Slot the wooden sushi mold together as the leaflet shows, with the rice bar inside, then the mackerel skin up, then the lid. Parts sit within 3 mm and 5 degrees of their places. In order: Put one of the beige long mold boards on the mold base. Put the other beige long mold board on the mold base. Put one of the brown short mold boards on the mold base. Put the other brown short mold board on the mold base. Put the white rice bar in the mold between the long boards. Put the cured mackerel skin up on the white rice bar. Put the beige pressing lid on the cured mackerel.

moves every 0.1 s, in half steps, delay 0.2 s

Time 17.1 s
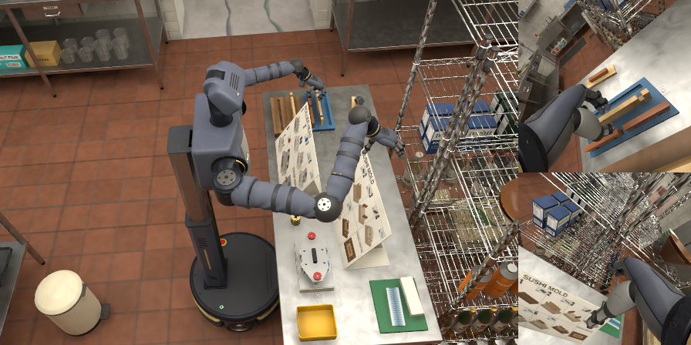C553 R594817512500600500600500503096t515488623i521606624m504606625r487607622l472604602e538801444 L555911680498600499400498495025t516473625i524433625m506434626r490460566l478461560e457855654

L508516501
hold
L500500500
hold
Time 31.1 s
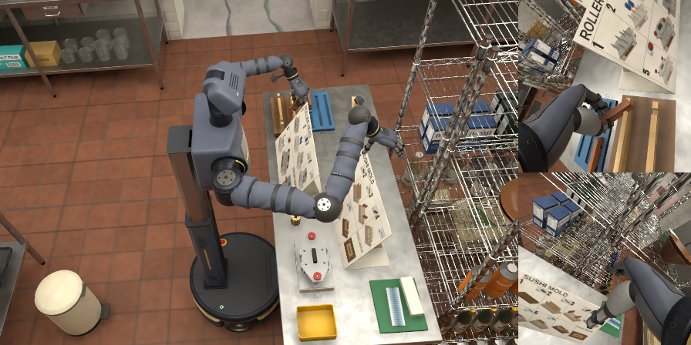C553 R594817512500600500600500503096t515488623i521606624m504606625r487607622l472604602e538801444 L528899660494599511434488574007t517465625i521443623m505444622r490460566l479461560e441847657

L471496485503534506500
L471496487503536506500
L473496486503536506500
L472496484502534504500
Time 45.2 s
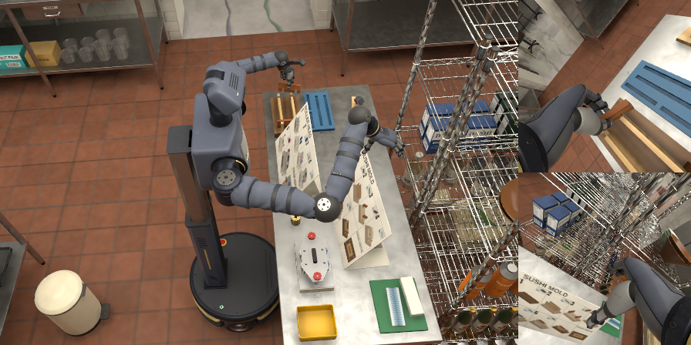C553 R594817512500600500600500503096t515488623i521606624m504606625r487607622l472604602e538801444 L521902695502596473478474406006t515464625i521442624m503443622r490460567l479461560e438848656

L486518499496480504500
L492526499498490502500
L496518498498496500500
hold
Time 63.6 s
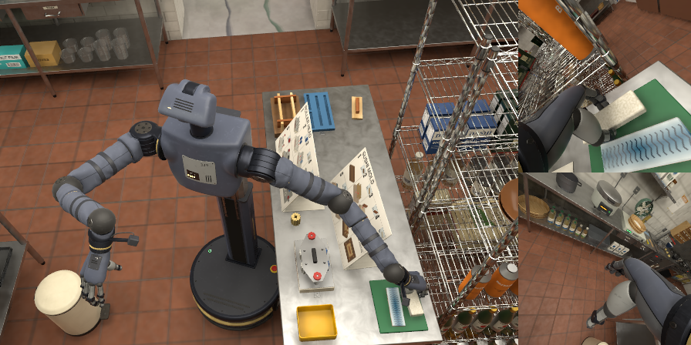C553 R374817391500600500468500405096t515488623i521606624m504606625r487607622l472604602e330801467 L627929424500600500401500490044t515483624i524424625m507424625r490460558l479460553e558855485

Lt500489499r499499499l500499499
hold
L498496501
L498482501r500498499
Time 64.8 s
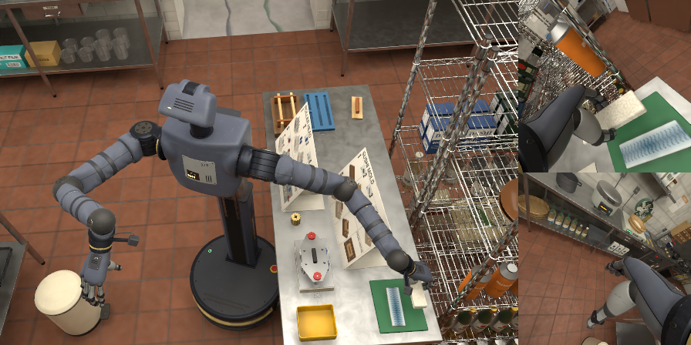C553 R374817391500600500468500405096t515488623i521606624m504606625r487607622l472604602e330801467 L627903424500600500400500501044t515483624i523425625m507425625r490457556l478458551e565845496

L481402502500518500500
L467406505500520500500
L453410509500520500500e495508522
L440422513501520502500
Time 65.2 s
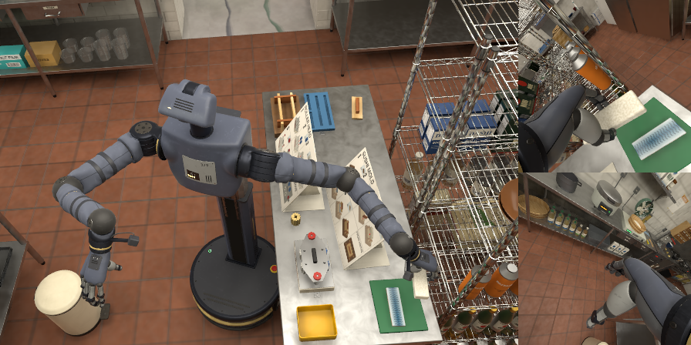C553 R374817391500600500468500405096t515488623i521606624m504606625r487607622l472604602e330801467 L625882424500600500401500515044t515483624i523425625m507425625r490457556l478458551e566841502

L428432512501520502500
L419442512501520502500
L416450513500518500500
L422458513500516500500e494502520
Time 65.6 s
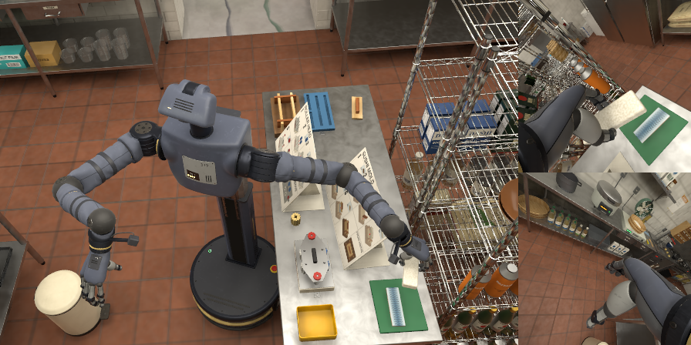C553 R374817391500600500468500405096t515488623i521606624m504606625r487607622l472604602e330801467 L611865426500600500405500530044t515483624i523425625m507425625r490457556l478458551e564844508

L432466510501514502500e498498514
L448476507501510502500t501488498i500505500m499506499e499498507
L467484505501506502500
L484492503
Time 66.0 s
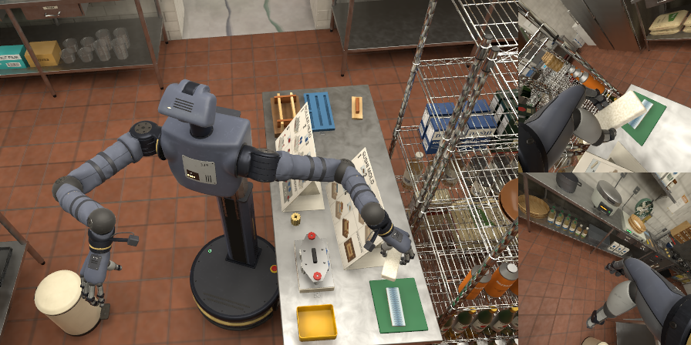C553 R374817391500600500468500405096t515488623i521606624m504606625r487607622l472604602e330801467 L595857429501600500409501541044t515483624i523425625m507425625r490457556l478458551e563844511

hold
hold
hold
hold
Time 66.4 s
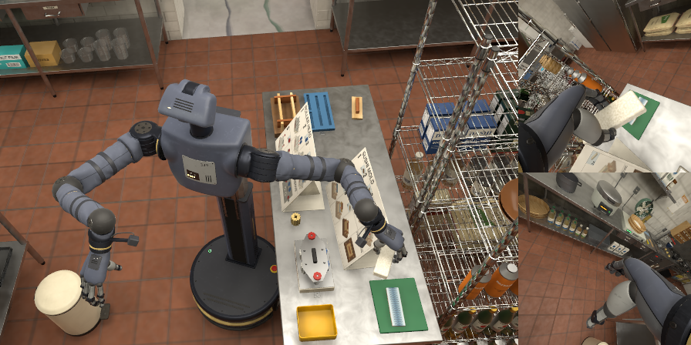C553 R374817391500600500468500405096t515488623i521606624m504606625r487607622l472604602e330801467 L592855429500600500410500543044t515483624i524424626m506424626r490457556l478458551e563844512

hold
B500500502
B500500507
B499500514
B498500522
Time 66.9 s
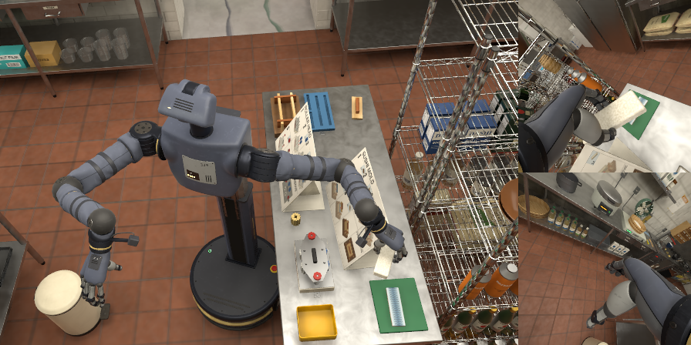C553 R375817391500600500469500405096t515488623i521606624m504606625r487607622l472604602e330801467 L592855430500600500409500542044t515483624i524424626m506424626r490457556l478458551e563844512

R503498501 B498500529
L502500504 B497500536
R503500501 B497500542
L501498504 B497500548
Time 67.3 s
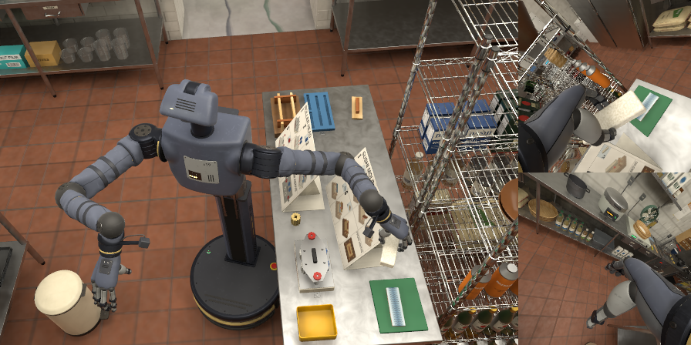C553 R385817387500600500476500403096t515488623i521606624m504606625r487607622l472604602e334801461 L599855442500600500407500536044t515483624i524424626m506424626r490457556l478458551e564844520

B496500554
R500500500 B495500560
B495500565
B495500569
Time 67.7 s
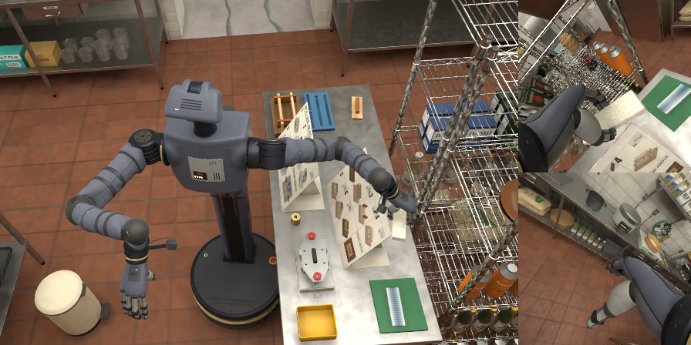C553 R408817381500600500491500400096t515488623i521606624m504606625r487607622l472604602e345801448 L611855468500600500402500521044t515483624i524424626m506424626r490457556l478458551e564844539

R500498502 B495500573
B495500576
R500500500 L498498502 B494499579
B494499581
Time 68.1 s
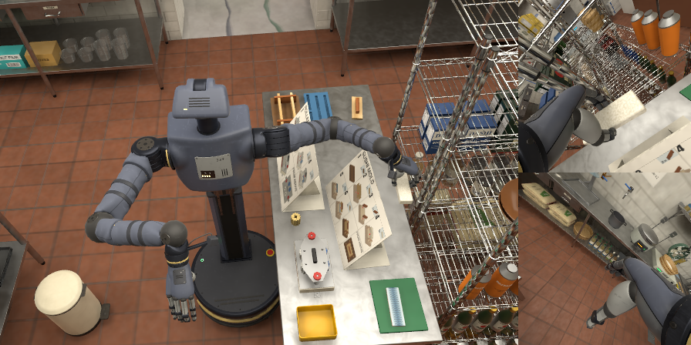C553 R445817380500600500515500401096t515488623i521606624m504606625r487607622l472604602e371801428 L621855514500600500400500497044t515483624i524424626m506424626r490457556l478458551e558844574

Li499507499 B494499583
B494499583
B494499583
B494499582
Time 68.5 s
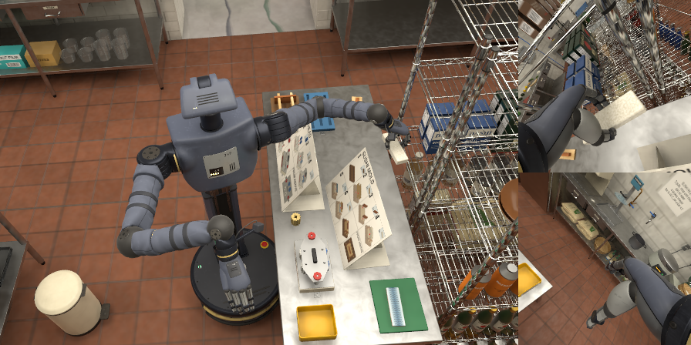C553 R478817387500600500536500407096t515488623i521606624m504606625r487607622l472604602e391801418 L620855556500600500403500475044t515483624i524424626m506424626r490457556l478458551e547844596

B494499581
B494499580
B495499577
B495499574
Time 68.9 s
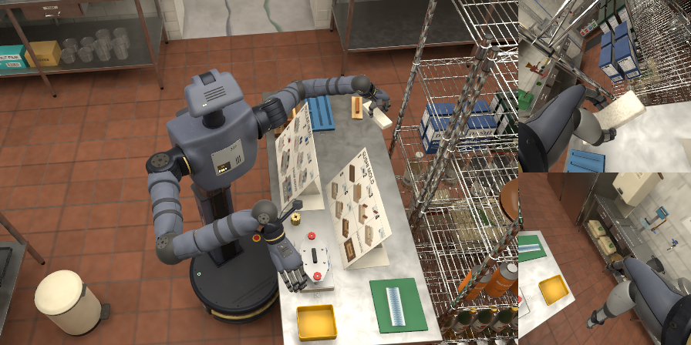C553 R517817405500600500561500421096t515488623i521606624m504606625r487607622l472604602e429801411 L606855607500600500414500449044t515483624i523424626m506425626r490457556l478458551e522844629

B495499570
R497500498 B495499566
B496499560
B497499555
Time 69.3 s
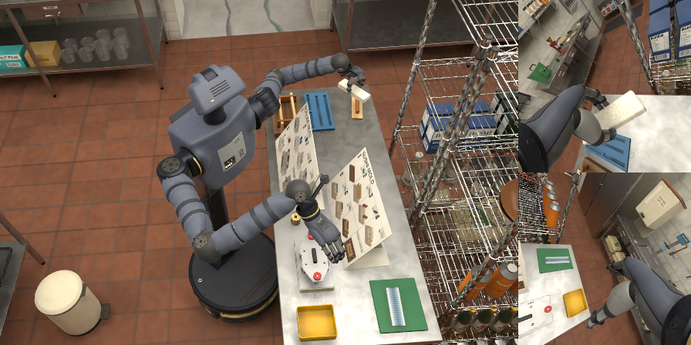C553 R542817427500600500577500436096t515488623i521606624m504606625r487607622l472604602e455801413 L586855643500600500427500432044t515483624i523424626m506425626r490457556l478458551e499844646

L500498497 B497499550
B497499545
R497500497 B497499537
L500496497 B498499530
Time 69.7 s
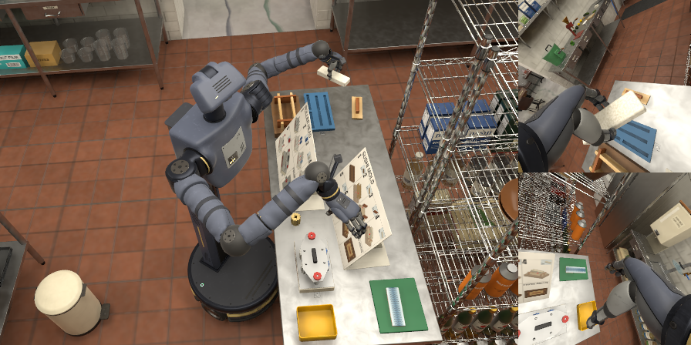C553 R556817443500600500585500447096t515488623i521606624m504606625r487607622l472604602e469801417 L569855663500600500437500422044t515483624i523424626m506425626r490457556l478458551e484844653

B499499523
B499499517
R499500496 L502498496 B499499510
R499500496
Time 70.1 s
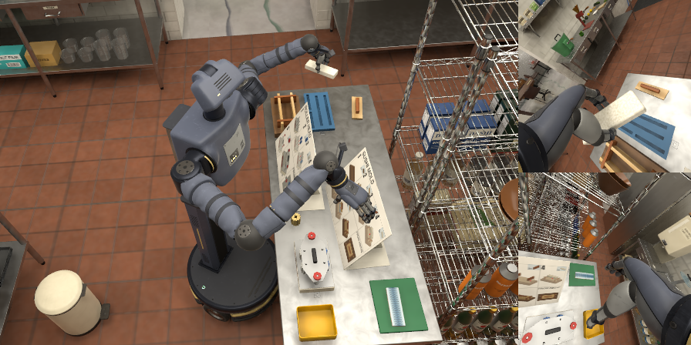C553 R562817454500600500589500454096t515488623i521606624m504606625r487607622l472604602e480801421 L557855674500600500444500417044t515483624i523424626m506425626r490457556l478458551e473844658

hold
R499500498
hold
hold
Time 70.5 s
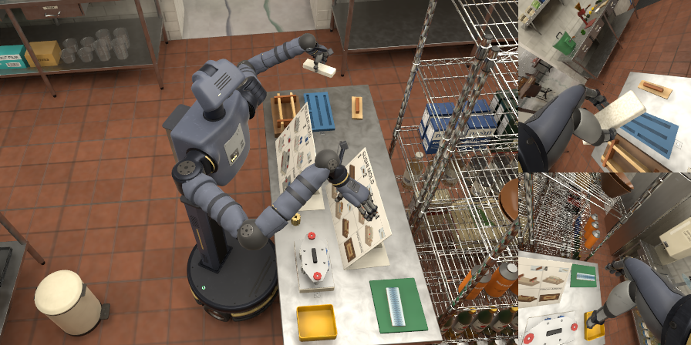C553 R563817455500600500590500455096t515488623i521606624m504606625r487607622l472604602e482801421 L556855676500600500445500416044t515483624i523424626m506425626r490457556l478458551e471844659

hold
L492506498500506500500 B500500500
L482514498500512500500
L472524497500518500500
L462532496500526500500e450538471
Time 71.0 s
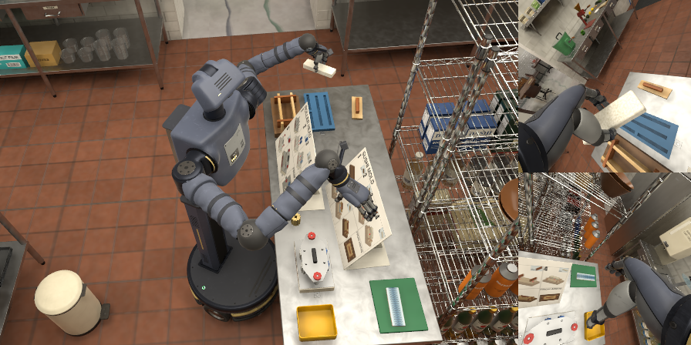C553 R564817455500600500589500455096t515488623i521606624m504606625r487607622l472604602e481801421 L555857675500600500443500418044t515483624i523424626m506425626r490457556l478458551e468846658

L455540496499530498500e445552457
L452544496499534498500e440544456
L451546494500534500500
L451544494502534499500
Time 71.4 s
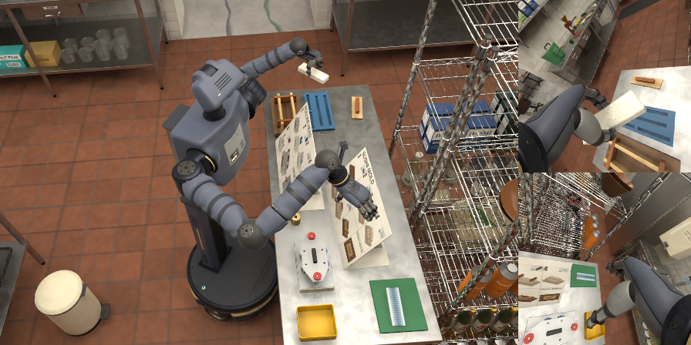C553 R563817455500600500590500455096t515488623i521606624m504606625r487607622l472604602e481801421 L547864675500600500428500431044t515483624i523424626m506425626r490457556l478458551e456854650

L450544497500534500500e450534449
L450546497500536500500e460538447
L452546496499536498500
L451546494499534498500
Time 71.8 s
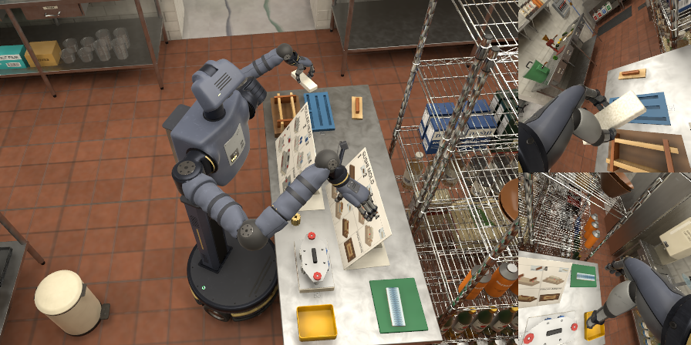C553 R563817455500600500589500455096t515488623i521606624m504606625r487607622l472604602e481801421 L537873674500600500414500449044t515483624i523424626m506425626r490457556l478458551e446859642

L451548494500534500500
L452552496500534500500
L457562497500530500500
L465572497500526500500
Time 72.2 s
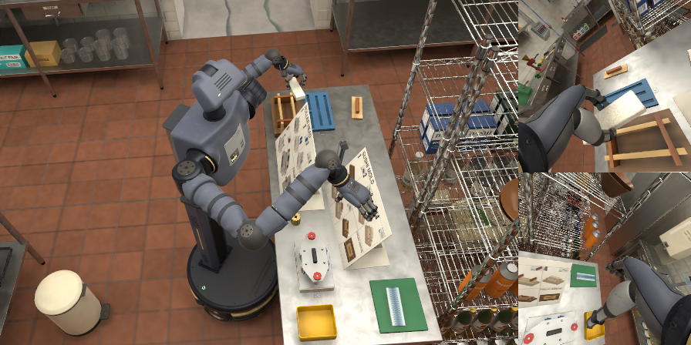C553 R563817455500600500589500455096t515488623i521606624m504606625r487607622l472604602e481801421 L525885673501600500403501477044t515483624i523424626m506425626r490457556l478458551e435862631

L476574497500518500500
L486570497500510500500
L494554499t500489499m501506499
L497534499500502500500
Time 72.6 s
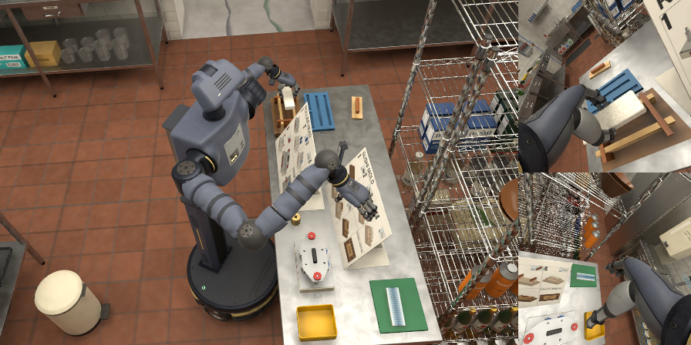C553 R563817455500600500590500455096t515488623i521606624m504606625r487607622l472604602e481801421 L519901672501600500400501493044t515483624i523424626m506425626r490457556l478458551e432865625

L499516498
hold
hold
hold
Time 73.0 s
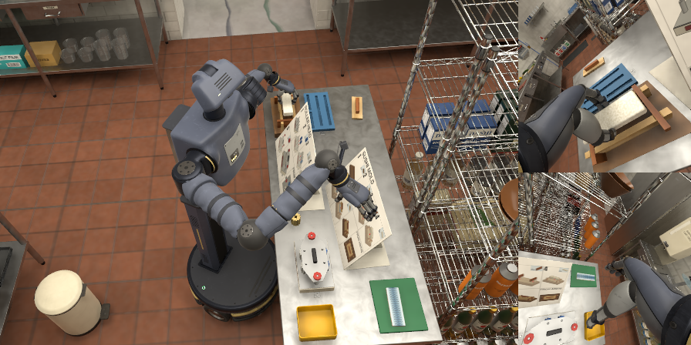C553 R563817455500600500590500455096t515488623i521606624m504606625r487607622l472604602e481801421 L518908672501600500400501495044t515484625i523425626m507425626r490457556l478458551e433866624

L498510501501498502500
L498520501
L498522501
L500518500
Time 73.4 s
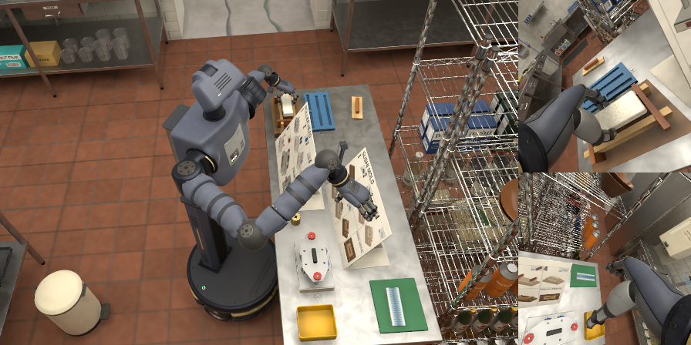C553 R563817455500600500589500455096t515488623i521606624m504606625r487607622l472604602e481801421 L518910672500600500400500494044t515484625i523425626m507425626r490457556l478458551e433867624

L500516500
L500516500
L500510500502500499500
hold
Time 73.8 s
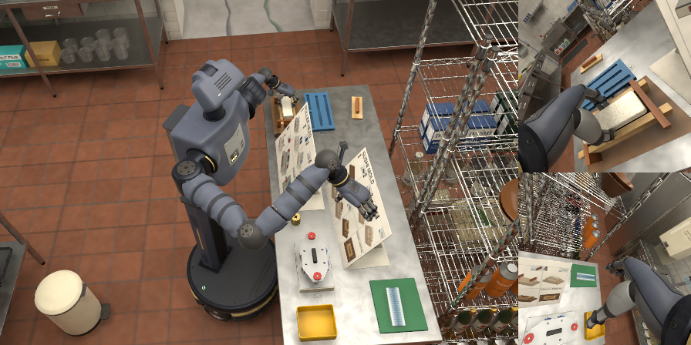C553 R563817455500600500589500455096t515488623i521606624m504606625r487607622l472604602e481801421 L518914673500600500400500494044t515484625i523425626m507425626r490457556l478458551e434868623

L499498498
Lt501488498i499505499m499505498
L500500500t501491499i500504499m499504499
Lt500497500i500501500m500501500
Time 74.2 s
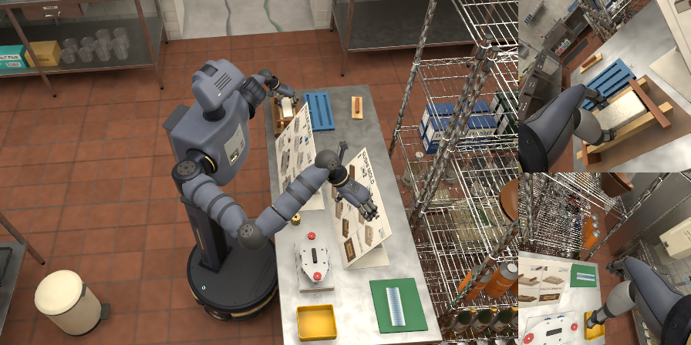C553 R563817455500600500589500455096t515488623i521606624m504606625r487607622l472604602e481801421 L518915672501600501400501494044t515484625i523425626m507425626r490457556l478458551e434868622

Lt500501500i500499500m501499500
Lt500502500i500498500m501498500
Lt500503500i500497500m500497500
Lt500504500i500496500m500496500
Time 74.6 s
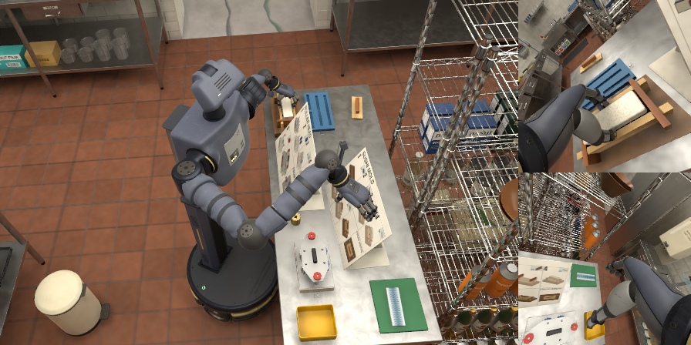C553 R563817455500600500589500455096t515488623i521606624m504606625r487607622l472604602e481801421 L518915672500600501400501494047t515486625i524423626m507423626r490457556l478458551e434868622

Lt500506500i500493500m500492500r500502504l500502504
Lt500504500m500494500l500501503
Lr500502507l501502506
Lm499499500r500500504
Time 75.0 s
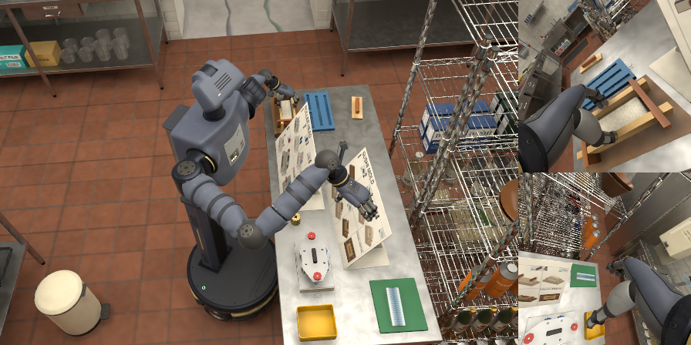C553 R563817455500600500589500455096t515488623i521606624m504606625r487607622l472604602e481801421 L518915672501600501400501494059t515491625i524417626m507416626r490459559l478460554e434868622

L500496500r500500502l500500503
L500482500500498500500r500500502l500500502
L500464500500496500500r500501503
L500440500500488500500r500500502
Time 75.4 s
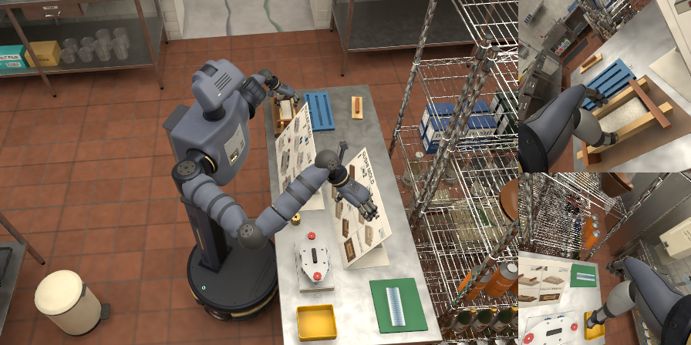C553 R563817455500600500589500455096t515488623i521606624m504606625r487607622l472604602e481801421 L518913672500600501400501494061t515491625i524416626m506415626r490459563l478461558e433868623

L500418500500480500500r500500502l501500501e490488507
L499404498500472500500e492486510
L505400497498468501500e498484518
L518400498498466501500e511484531
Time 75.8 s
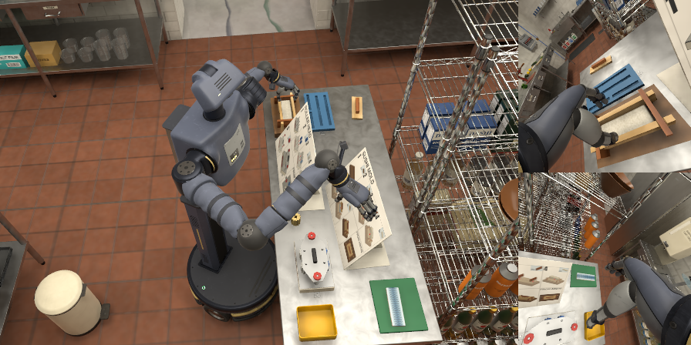C553 R563817455500600500589500455096t515488623i521606624m504606625r487607622l472604602e482801421 L518897672501600501402501480061t515491625i524416626m506415626r490460566l479461559e431865624

L534404497500466500500e527486545
L551414493500464500500e546488556
L567426489500464500500
L583442488500464500500
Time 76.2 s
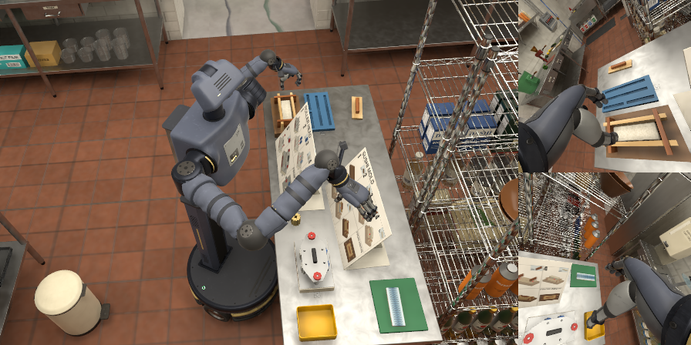C553 R563817455500600500589500455096t515488623i521606624m504606625r487607622l472604602e481801421 L525876671500600501411501455061t515491625i524416626m506415626r490460566l479461559e436862633

L592456487498466501500
L598462486500468500500
L598468486500468500500
L591472486500472500500
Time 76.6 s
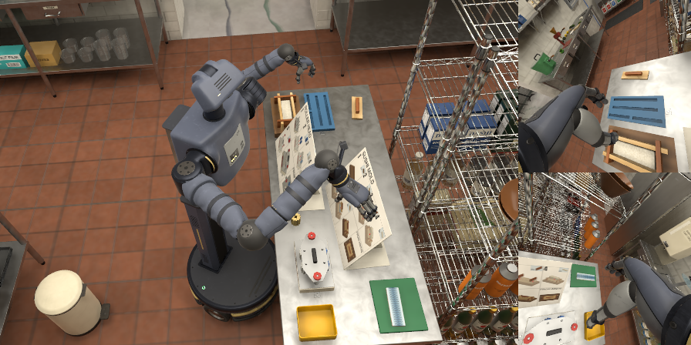C553 R563817455500600500589500455096t515488623i521606624m504606625r487607622l472604602e481801421 L544865669500600501425500434061t515491625i524416626m506415626r490460566l479461559e457858647

L579476489500476500500
L557480491500482500500
L537486495500488500500
L518494498502494499500
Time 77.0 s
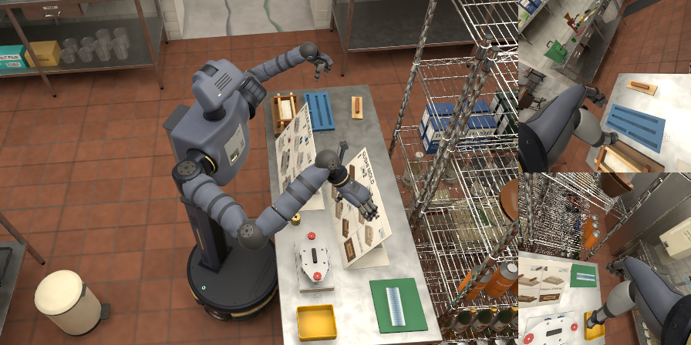C553 R564817455500600500589500455096t515488623i521606624m504606625r487607622l472604602e481801421 L561860666500600500439500421061t515491625i524416626m506415626r490460566l479461559e477852655

hold
hold
hold
hold
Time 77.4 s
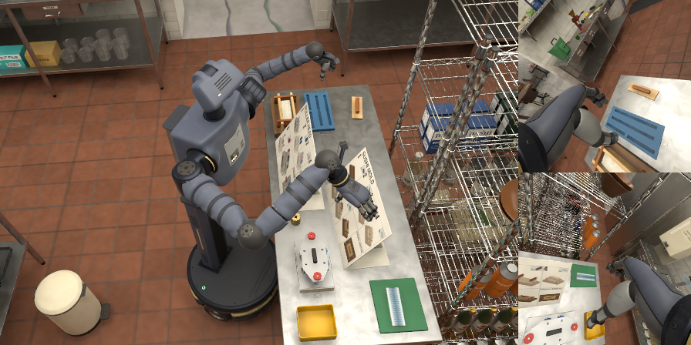C553 R563817455500600500589500455096t515488623i521606624m504606625r487607622l472604602e481801421 L564859666500600501441501419061t515491625i524416626m506415626r490460566l479461559e480851655

hold
hold
L499502498
hold
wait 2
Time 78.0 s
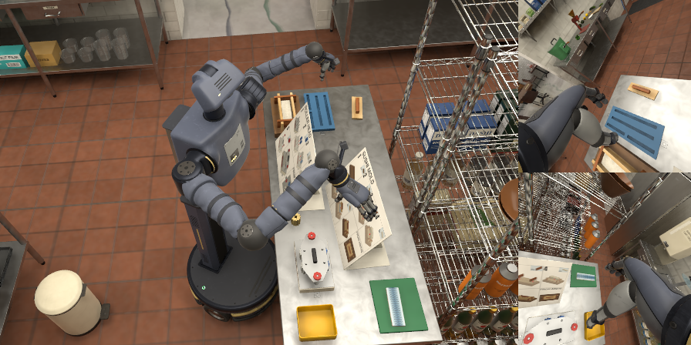C553 R563817455500600500589500455096t515488623i521606624m504606625r487607622l472604602e482801421 L564859666500600501441501419061t515491625i524416626m506415626r490460566l479461559e479851655

B500500498
B500500493
B501500485
B502500477
R499500496 L502498496 B502500470
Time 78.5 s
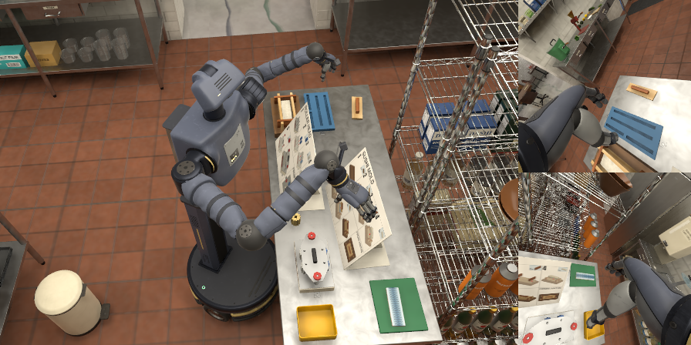C553 R562817453500600500589500454096t515488623i521606624m504606625r487607622l472604602e481801421 L565860664500600501440501420061t515491625i524416626m506415626r490460566l479461559e480851655

B502500463
R498500497 B502500456
L499500498 B503500449
B503500443
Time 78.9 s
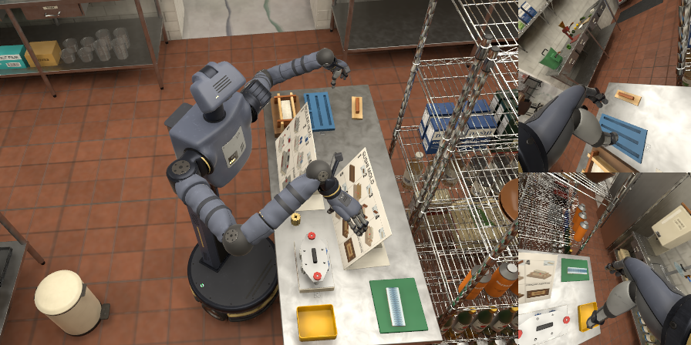C553 R552817438500600500583500444096t515488623i521606624m504606625r487607622l472604602e466801416 L580859647500600501431501428061t515491625i524416626m506415626r490460566l479461559e495851648

L500498497 B504500438
R499500496 B504500433
B504500428
B504500425
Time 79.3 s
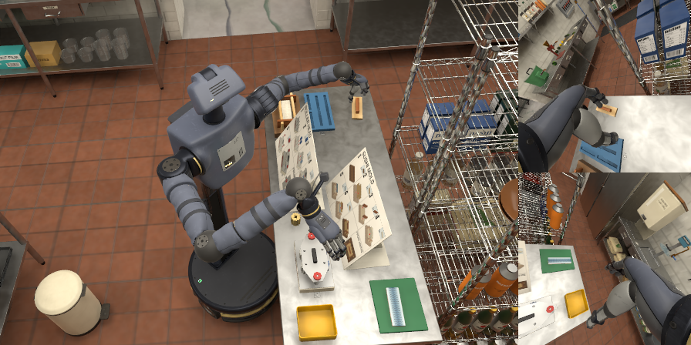C553 R535817421500600500573500432096t515488623i521606624m504606625r487607622l472604602e450801412 L596859622500600501420501440061t515491625i524416626m506415626r490460566l479461559e510851639

R497500500 L498498499 B505500422
R497500501 B505500420
B504500418
B504499417
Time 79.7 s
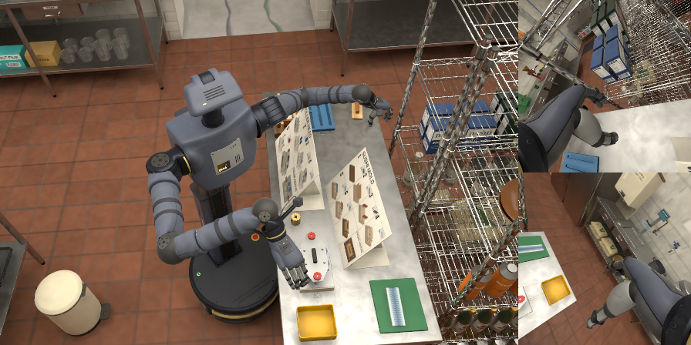C553 R502817398500600500553500415096t515488623i521606624m504606625r487607622l472604602e415801413 L614859576500600501407501463061t515491625i524416626m506415626r490460566l479461559e537851612

B505499417
B505499418
B505499419
B505499421
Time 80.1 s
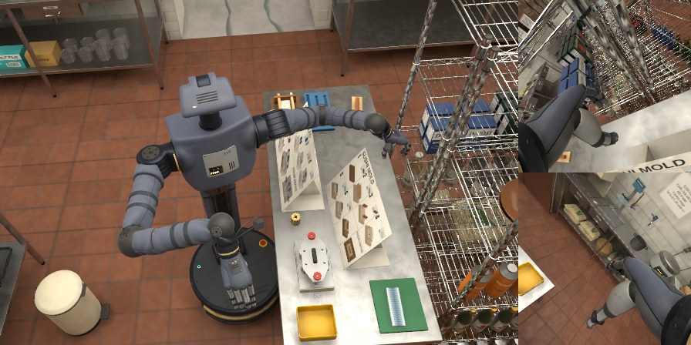C553 R465817385500600500530500405096t515488623i521606624m504606625r487607622l472604602e385801421 L619859530501600501401501487061t515491625i524416626m506415626r490460566l479461559e553851584

B504500424
B504500428
B504500432
L500500502 B504500436
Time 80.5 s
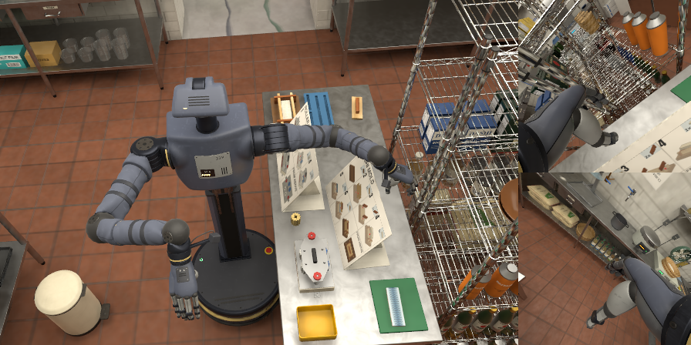C553 R434817381500600500509500400096t515488623i521606624m504606625r487607622l472604602e365801432 L614859492501600501400501508061t515491625i524416626m506415626r490460566l479461559e560851562

B503500442
L500500502 B503500448
R502500502 B503500454
L501500504 B502500460
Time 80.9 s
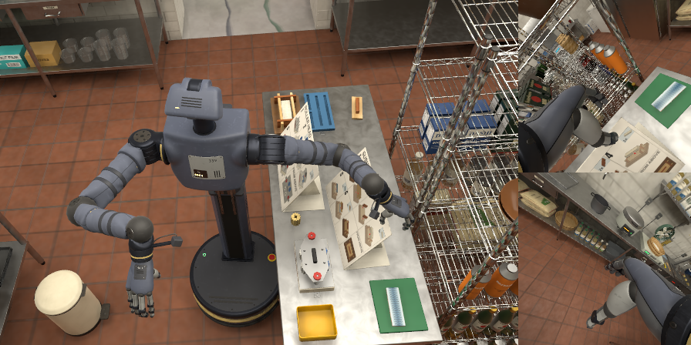C553 R403817384500600500489500401096t515488623i521606624m504606625r487607622l472604602e344801450 L601859455501600501404501528061t515491625i524416626m506415626r490460566l479461559e563851531

B501500468
R502498501 B501500475
B501500483
R504498499 L503500503 B501500491
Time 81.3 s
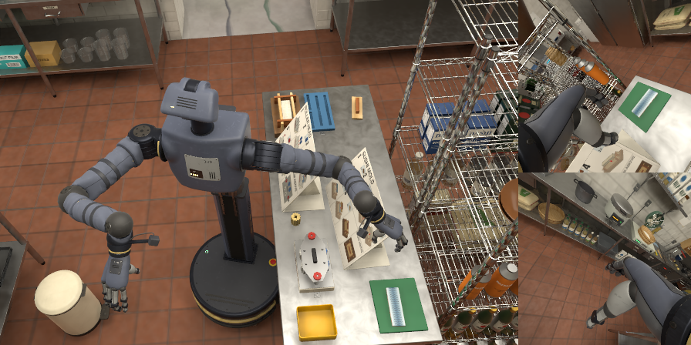C553 R388817388500600500479500402096t515488623i521606624m504606625r487607622l472604602e336801460 L593859439501600500407501538061t515491625i524416626m506415626r490460566l479461559e562851518

hold
hold
R501500502
hold
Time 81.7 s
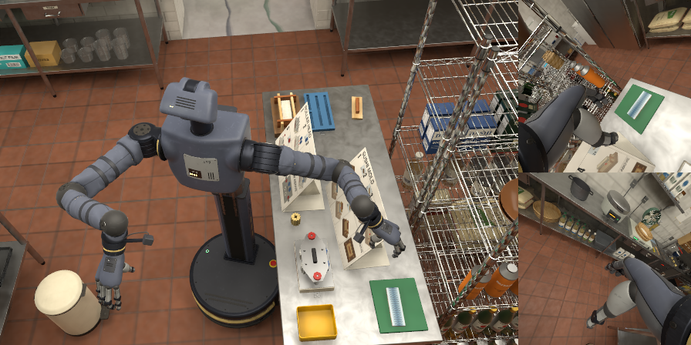C553 R386817389500600500477500403096t515488623i521606624m504606625r487607622l472604602e335801461 L591859437501600500408501539061t515491625i524416626m506415626r490460566l479461559e562851516

hold
hold
hold
hold
